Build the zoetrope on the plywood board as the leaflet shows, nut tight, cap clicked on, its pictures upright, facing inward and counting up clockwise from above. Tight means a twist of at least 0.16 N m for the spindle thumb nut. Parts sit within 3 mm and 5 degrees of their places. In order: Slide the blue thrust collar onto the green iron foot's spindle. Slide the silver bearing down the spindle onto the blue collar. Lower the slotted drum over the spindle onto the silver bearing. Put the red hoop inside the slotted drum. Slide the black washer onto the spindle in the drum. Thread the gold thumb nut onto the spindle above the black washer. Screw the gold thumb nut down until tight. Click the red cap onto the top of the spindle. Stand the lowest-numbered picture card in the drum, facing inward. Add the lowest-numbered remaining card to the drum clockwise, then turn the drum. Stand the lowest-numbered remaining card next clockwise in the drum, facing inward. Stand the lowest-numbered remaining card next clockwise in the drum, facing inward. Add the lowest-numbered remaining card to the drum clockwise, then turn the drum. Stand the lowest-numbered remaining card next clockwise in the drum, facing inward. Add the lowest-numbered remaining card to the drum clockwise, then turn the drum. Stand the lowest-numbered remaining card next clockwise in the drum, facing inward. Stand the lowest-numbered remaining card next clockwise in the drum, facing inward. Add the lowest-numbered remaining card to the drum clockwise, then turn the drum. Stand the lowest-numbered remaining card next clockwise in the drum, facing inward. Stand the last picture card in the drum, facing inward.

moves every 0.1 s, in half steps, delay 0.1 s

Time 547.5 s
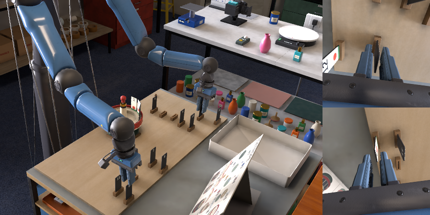C533 R486740503509599505420504560018e428676560 L564753640494600492420500560018e494691677

hold
hold
L500500502
hold
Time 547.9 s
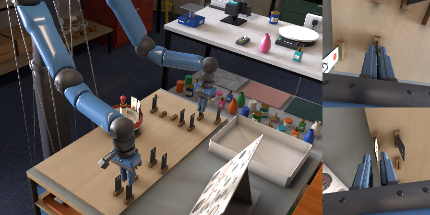C533 R486740503509599505420504560018e428676560 L563753640494600492420500560007e494691677

hold
hold
hold
hold
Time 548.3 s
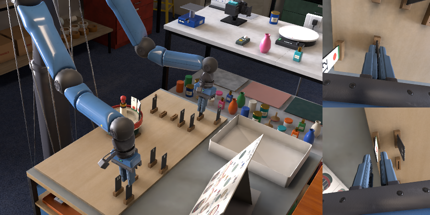C533 R486740503509599505420504560018e428676560 L563753640494600492420500560006e494691677

hold
L502500502
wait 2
L500474502
L496448497
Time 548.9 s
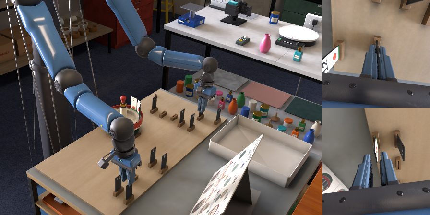C533 R486740503509599505420504560018e428676560 L563753640494599492420500560006e494691677

L477440470500500498500
L453444441498500498500
L439450431498500498500
L433454430496500497500
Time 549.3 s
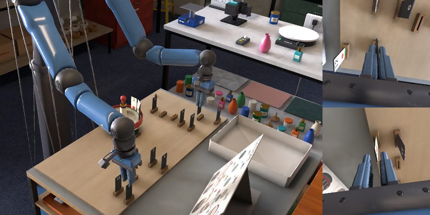C533 R486740504509599505420504560018e428676560 L559741634496600492420502560006e490692675

L429458431496500497500
L424462436496500497500
L423464440494500497500
L418468444494500497500
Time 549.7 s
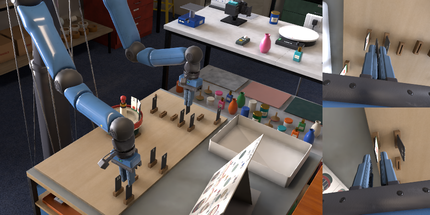C533 R486740503509599505420504560018e428676560 L543731619499599490420505560006e482695671

L416472445494500499500
L412478446494500499500
L409482448496502501500
L404486453496502501500
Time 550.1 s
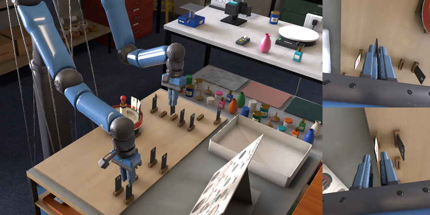C533 R486740503509599505420504560018e428676560 L524725606501599485420510560006e473697670

L403494459
L402504469499500504500
L401520483501500506500
L407534496503500507500
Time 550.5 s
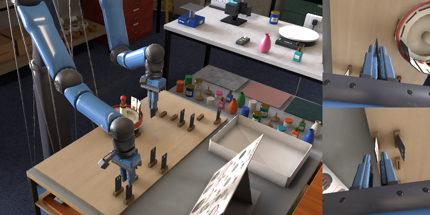C533 R486740503509599505420504560018e428676560 L502724597500599484421510560006e465699669

L433542513509500508500
L459540524515500509500
L483524517511500506500
hold
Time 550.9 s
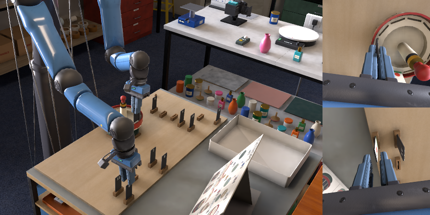C533 R486740503509599505420504560018e428676560 L487732599495599490420502560006e459701673

L500500500
L500500500
hold
L505500497
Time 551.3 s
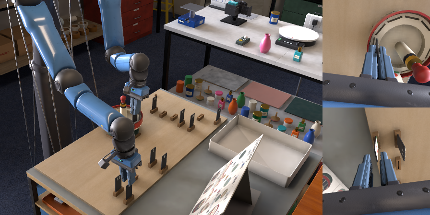C533 R486740503509599505420504560018e428676560 L486733600494600492420500560006e459701673

L507500495
L505502497
L502504498
L500508500
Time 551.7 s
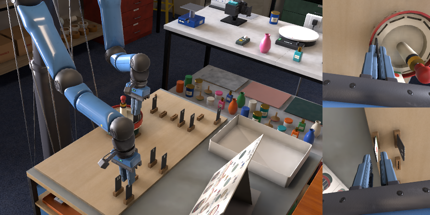C533 R486740503509599505420504560018e428676560 L487733599494600492420500560006e460701673

L500510500
L500510502
L500510502
L500510500
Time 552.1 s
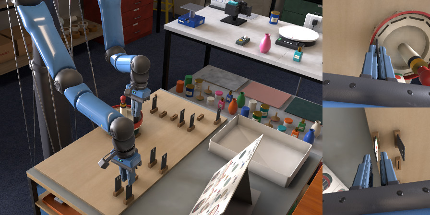C533 R486740503509599505420504560018e428676560 L487735599494600492420500560006e459701673

L500510500
L500510500
hold
hold
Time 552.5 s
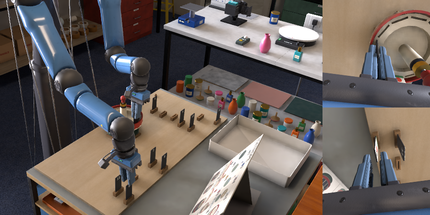C533 R486740503509599505420504560018e428676560 L487738599494600492420500560006e459702674

hold
hold
L498500500500500500512
hold
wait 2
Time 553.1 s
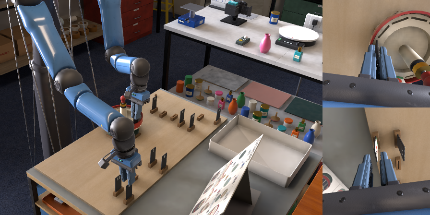C533 R486740503509599505420504560018e428676560 L487738599494600492420500560016e459702674

L502492500498500500500
L504452503490500496500
L509416508483500491500
L517428531482500489500
